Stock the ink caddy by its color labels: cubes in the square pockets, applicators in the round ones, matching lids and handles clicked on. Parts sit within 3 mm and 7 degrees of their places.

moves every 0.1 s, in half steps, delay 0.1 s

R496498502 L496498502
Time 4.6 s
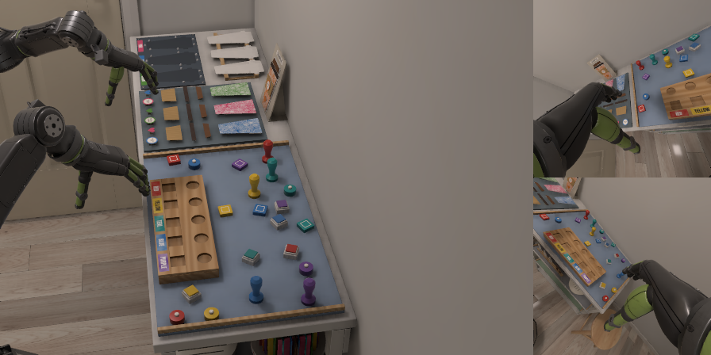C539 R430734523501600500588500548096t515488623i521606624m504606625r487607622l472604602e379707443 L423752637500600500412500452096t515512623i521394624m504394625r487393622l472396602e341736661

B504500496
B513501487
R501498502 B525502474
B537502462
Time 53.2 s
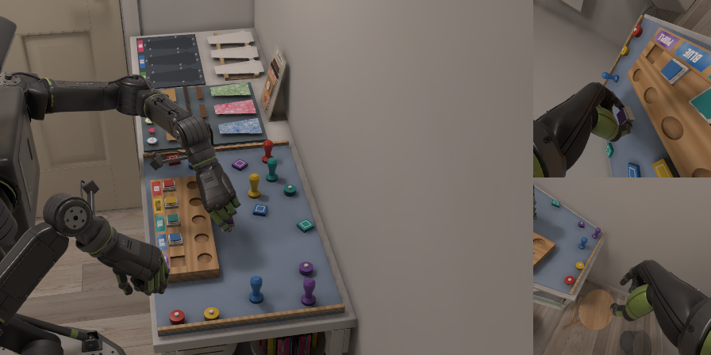C539 R447760486501600500600499503027t515518625i515576626m507544574r490540566l478539560e375745435 L479798573538592505484501599015t515474624i515432625m507455563r490458557l478459551e420766658

L422494436
L424492435500502500500r500499500
L427494438
L435496446
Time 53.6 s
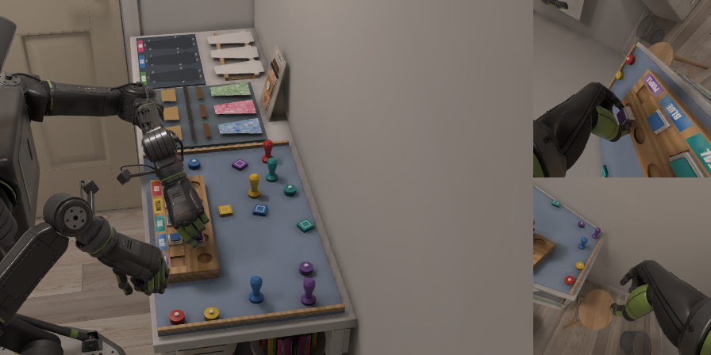C539 R447760486501600500600499503027t515518625i515576626m507544574r490540566l478539560e376744435 L462797558538592505485501599015t515474624i515432625m507455563r490458556l478458551e422768652

L451502463
L474512481
L491516495
L498510501
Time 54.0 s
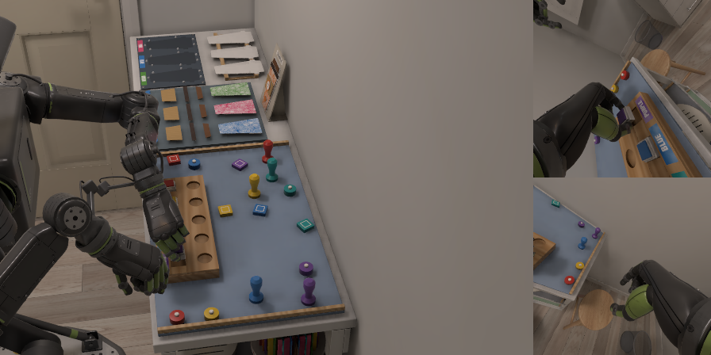C539 R447760486501600500600499503027t515518625i515576626m507544574r490540566l478539560e376744435 L454799551538592505485501599015t515474624i515432625m507455563r490457556l478458551e424770646

L499504503
hold
hold
hold
L499506503501500502500
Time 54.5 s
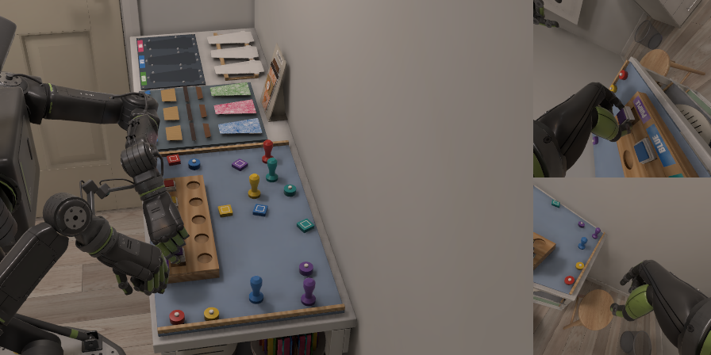C539 R447759486501600500600499503027t515518625i515576626m507544574r490540566l478539560e376744435 L454800551538593505485501599015t515474624i515432625m507455563r490457556l478458551e424771646

L499512503
L498512501501498502500
L498508501
L498504501
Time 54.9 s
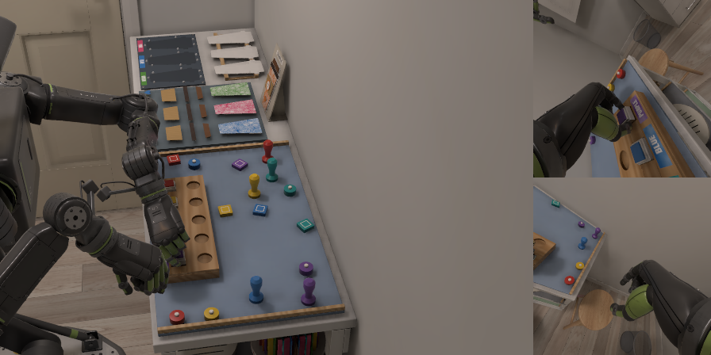C539 R447760486501600500600499503027t515518625i515576626m507544574r490540566l478539560e376744435 L454802551536593506484500599015t515474624i515432625m507455563r490457556l478458551e423772646

L499502503
L499502503
L499504503
hold
hold
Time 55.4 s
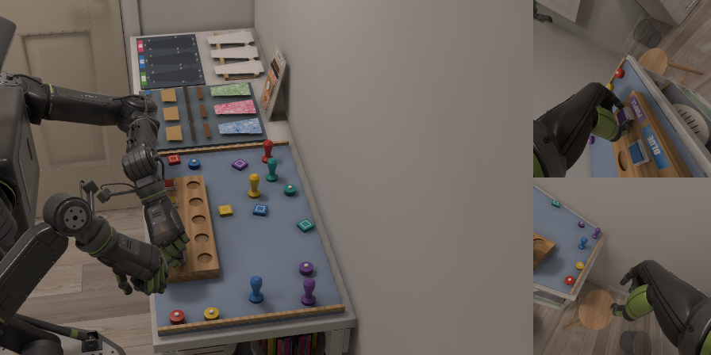C539 R447759486501600500600499503027t515518625i515576626m507544574r490540566l478539560e376744435 L454803551537593506484500599015t515474624i515432625m507455563r490457556l478458551e423772646

hold
L499502503t501493499i501507499
L499500503t500499500i500499500
Lt500502500i500498500
L498496501t500504500i500496500
L498484501t500506500i500494500m500501503r500501502l500501501
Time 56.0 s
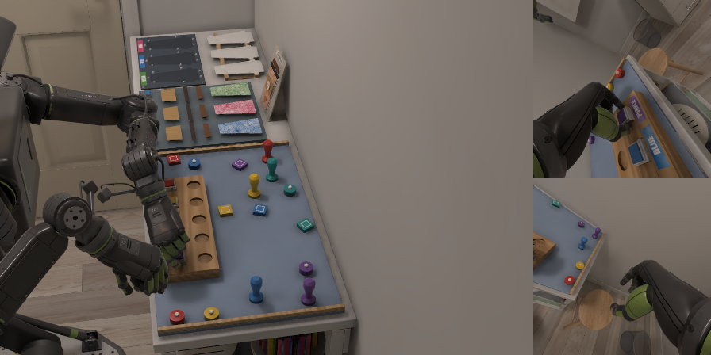C539 R447760486501600500600499503027t515518625i515576626m507544574r490540566l478539560e376744435 L454803551536593506484500599017t515475624i514431625m507455563r490457556l478458551e423772646

L500470504t500505500m500501507r500503503l501502505
L499462518498498501500m500502507r500502506l500501504
L501462537497494503500m500500506r500501504l501502504
L504476568497490508500m500500505l501501504e484482557
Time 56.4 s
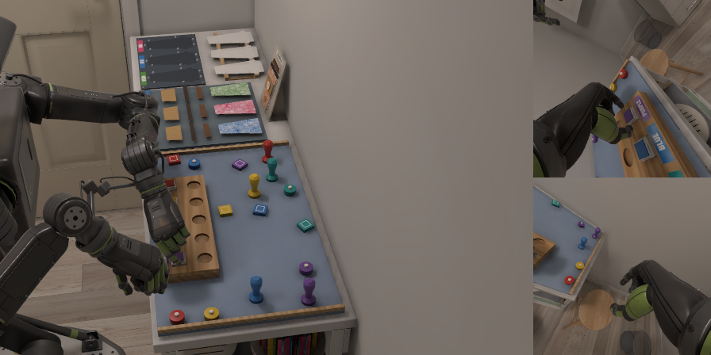C539 R447760486501600500600499502027t515518625i515576626m507544574r490540566l478539560e376744435 L454798553536593506483500599025t514481624i514425625m507457569r490460560l478460554e424770647

L503492597496486511500r500500502l501501504
L504498609494484511500r500500502
L504502609494484511500r500500502
L505504607497484512500r500500502
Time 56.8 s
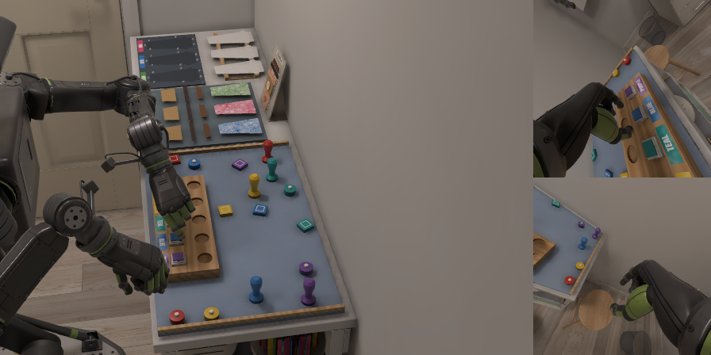C539 R447759486501600500600499503027t515518625i515576626m507544574r490540566l478539560e376744435 L454795571529596506474502596026t514481624i514425625m507457573r490460563l479461559e416768663

L505504607497484512500r500500502
L505504607494484511500
L504504608496484511500
L504504608497484512500
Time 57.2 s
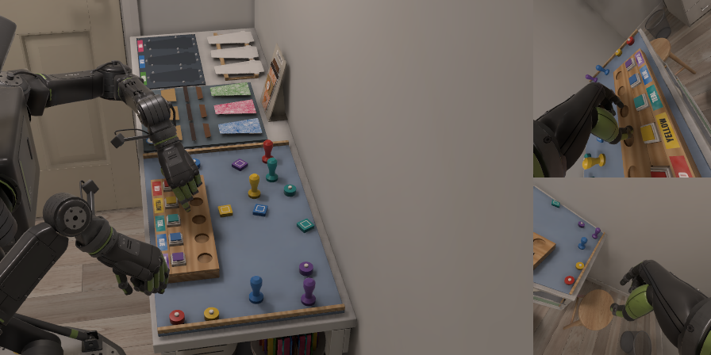C539 R447760486501600500600499503027t515518625i515576626m507544574r490540566l478539560e375744435 L455797595520598505462503592026t514481624i514425625m507457574r490460565l479461559e403767680

L505504607496482511500
L506504609494482511500
L506506609494484511500
L505506607496484511500
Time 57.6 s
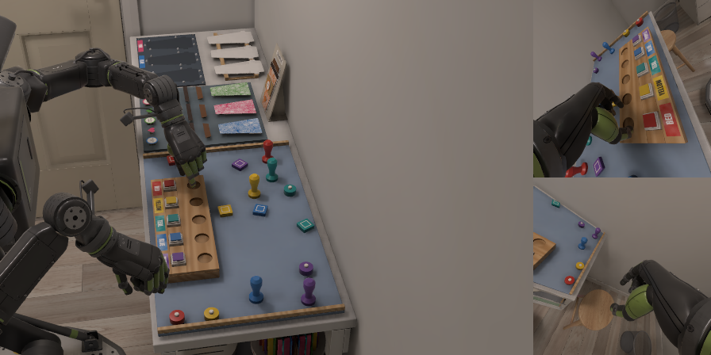C539 R447759486501600500600499503027t515518625i515576626m507544574r490540566l478539560e375744435 L456798618511599503450503587026t514481624i514425625m507457574r490460566l479461559e388764691

L505506605496484511500e452478525
L504508594496486511500
L504510579498488510500
L501514548
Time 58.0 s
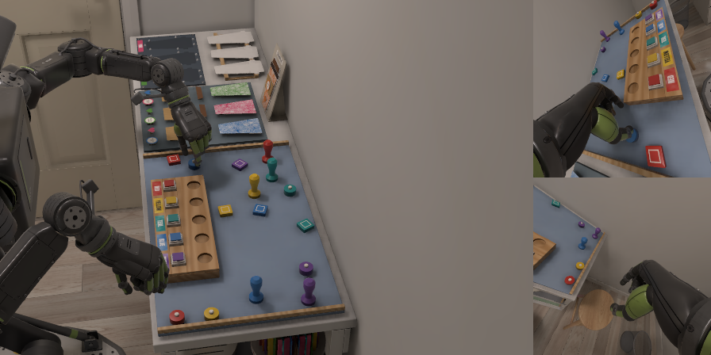C539 R447759486501600500600499503027t515518625i515576626m507544574r490540566l478539560e375745435 L457800641503600500440502580026t514481624i514425625m507457574r490460566l479461559e377761696

L499518518501498502500
L500514504
L501506502
hold
